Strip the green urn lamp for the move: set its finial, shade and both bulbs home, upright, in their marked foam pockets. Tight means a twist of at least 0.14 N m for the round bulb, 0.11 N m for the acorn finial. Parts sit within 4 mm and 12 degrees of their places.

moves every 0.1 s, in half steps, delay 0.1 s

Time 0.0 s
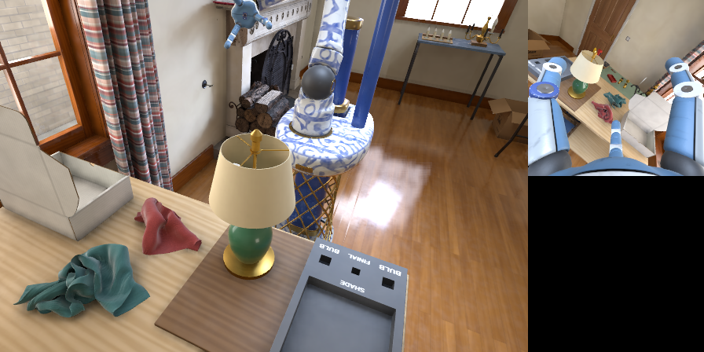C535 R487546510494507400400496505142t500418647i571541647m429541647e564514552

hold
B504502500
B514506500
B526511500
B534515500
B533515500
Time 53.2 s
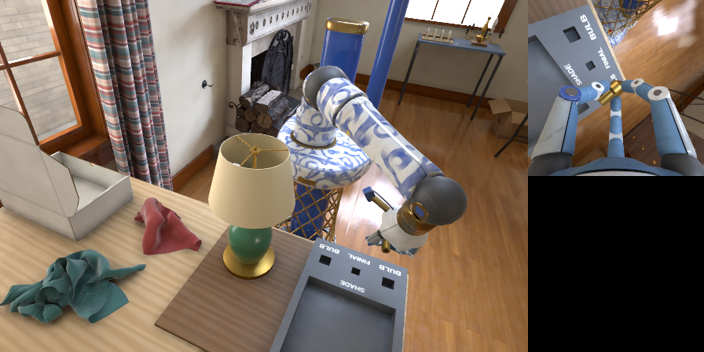C535 R581631376512582556594472520019t500482647i515509647m485508646e542566414

R505534505502498498500
R500512502
hold
hold
hold
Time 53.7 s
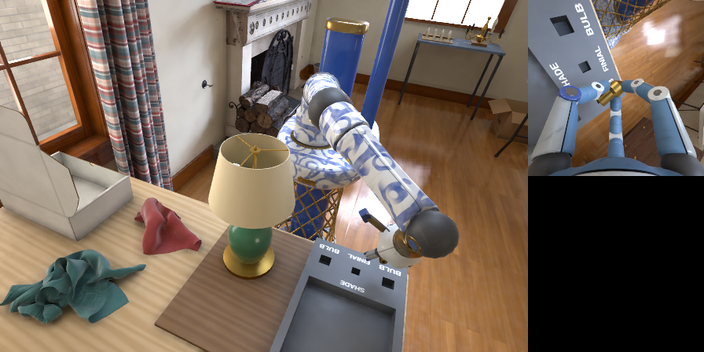C535 R582638377513580558593470521019t500482647i515509647m485508646e542569413

hold
R500522500
R498546502
R496562503502500500500
R496566503504500499500e505548491
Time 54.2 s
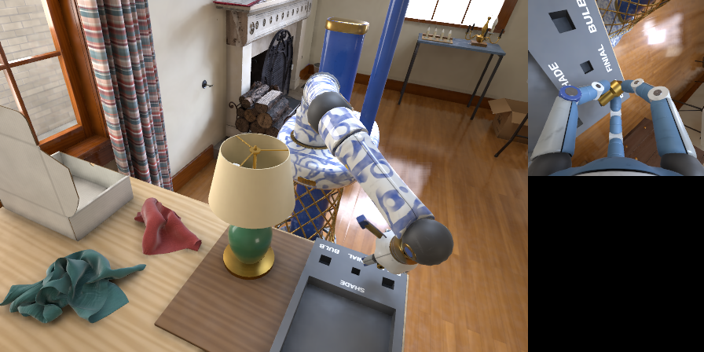C535 R582648377513580559593469521019t500482647i515509647m485508646e542573412

R498556502e503542493
R498540502e499528496
R498520502
hold
hold
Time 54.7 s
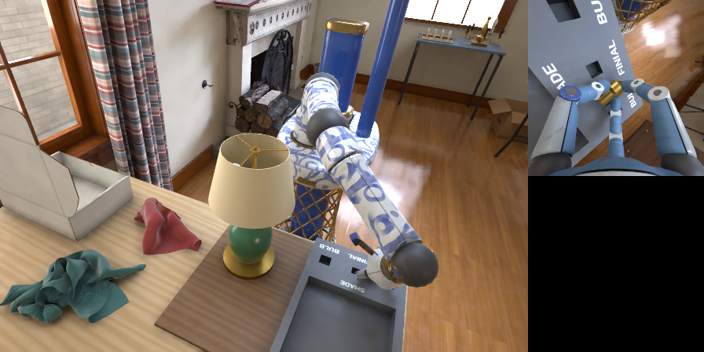C535 R582655378513579560593469521019t500482647i515509647m485508646e542580411

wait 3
R500500500
R500502500
R500504500
R500504500
R500504500
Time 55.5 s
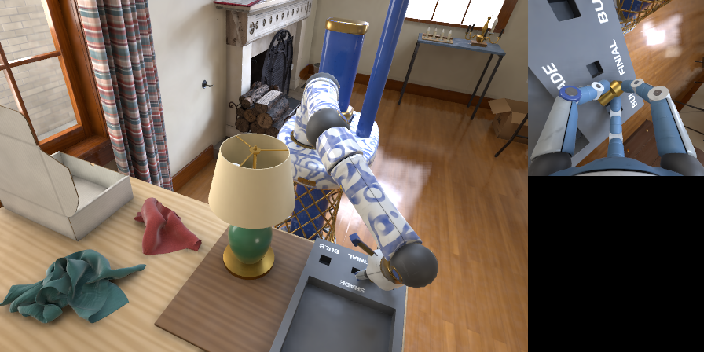C535 R582656378513579559593469521019t500482647i515509647m485508646e542580411

hold
R500502500
R500504500
hold
R500498500
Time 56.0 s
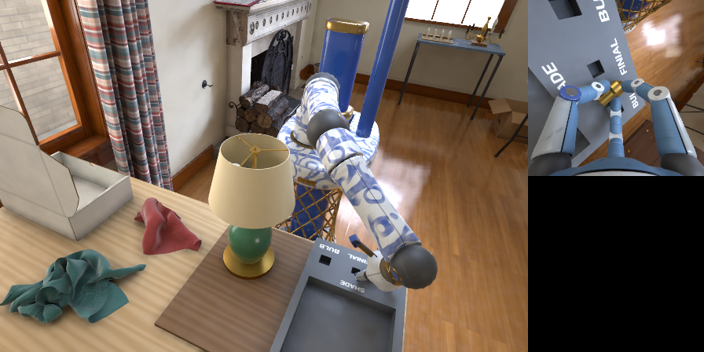C535 R582657378513579559593469521019t500482646i515509647m485508646e543581411

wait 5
R500500500500498500500t500509496i487493493m512494494
Rt500503499i496498499m503498499
Rt500499500i501500500m499500500
R500498500t500499500i501500500m499501500
Rt500498499i501501499m499501499
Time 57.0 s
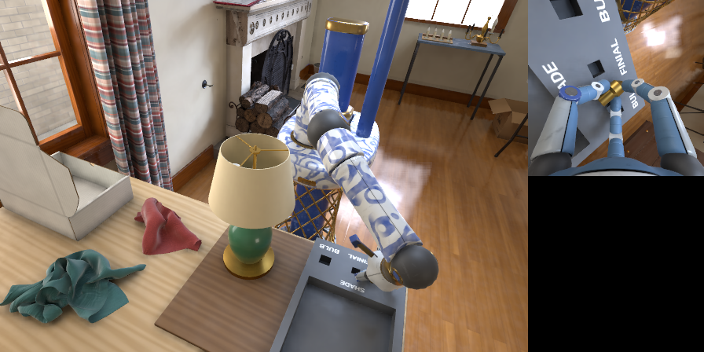C535 R582657377513579560593469521022t500480647i516510647m484509647e543581411

Rt500498499i502501499m498501499
Rt500494500i505503500m495503500
Rt500496500
hold
hold
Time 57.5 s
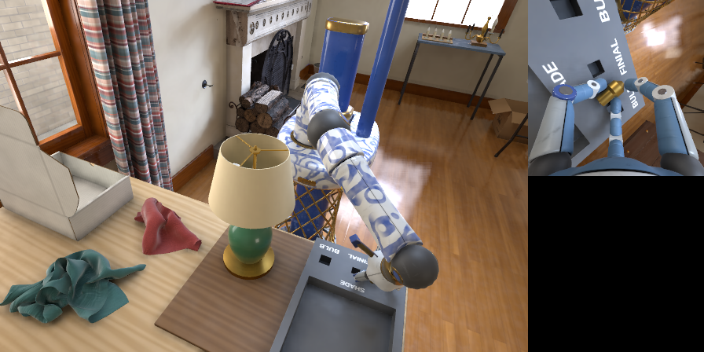C535 R582657377513579560593469521033t500475646i521512647m479511647e543581411

R497482496t500498501i503501500m497502500
R497468492498498498500
R499468494481490497500
R500478498463482496500t500499500
R498482502453478498500
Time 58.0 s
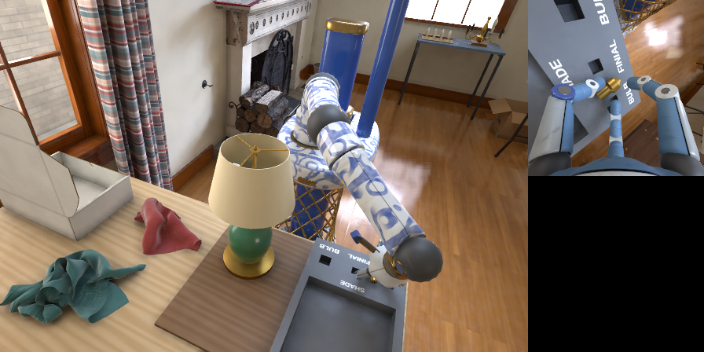C535 R582651376511585552591471529038t500473647i524513647m476513647e538570413

R498484502453476498500
R500484502451474500500
R501484504452474502500
R501486508452474506500e485424543
R502488512455474508500
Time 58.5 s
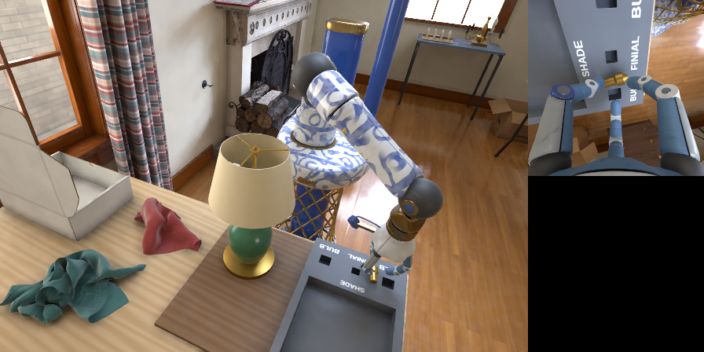C535 R581648376502599511581491558039t500473647i524513647m476514647e531547424

R502490514455472510500
R503494518453472512500
R505498517454474514500
R505500517454474518500
R505502515457474520500e560466520
